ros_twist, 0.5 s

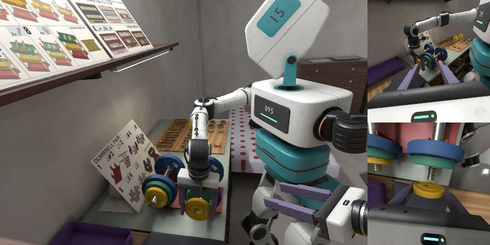R 494 104 110, 8 -5 -100, -87 49 -10, 93. L 325 285 285, 36 -88 -30, -93 -38 0, 64. Base. Camera 638 640 695, -22 -89 -40, -96 28 -10

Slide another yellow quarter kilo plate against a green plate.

right_twist: {linear: {x: -0.001, y: 0.000, z: -0.035}, angular: {x: 0.00, y: 0.00, z: 0.00}}
right_gripper: {position: 0.079}
left_twist: {linear: {x: 0.000, y: 0.000, z: 0.000}, angular: {x: 0.00, y: 0.00, z: 0.00}}
left_gripper: {position: 0.064}
cmd_vel: {linear: {x: 0.000, y: 0.000}, angular: {z: 0.000}}
